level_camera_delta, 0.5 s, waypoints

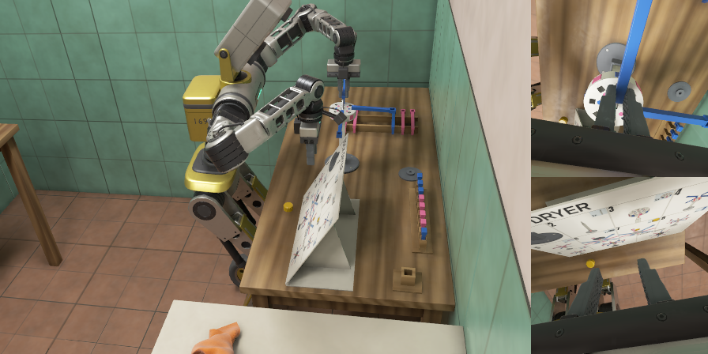R 65 848 1294, 0 100 0, -18 0 -98, 46. L 206 890 1738, 0 100 0, 98 0 -18, 11. Base. Camera 1165, -5 58 82, 100 8 0

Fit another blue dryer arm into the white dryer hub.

R500500500500500499500 L500525500500500500489 B500500500
